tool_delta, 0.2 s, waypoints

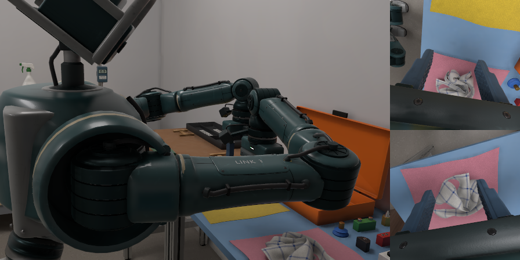R 156 335 837, 0 100 1, -36 -1 93, 61. L 142 333 1048, 0 100 -1, 93 0 37, 60. Base. Camera 526, 1 23 97, 100 -3 0

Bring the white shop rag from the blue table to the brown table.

R500500500 L500500500 B501483499
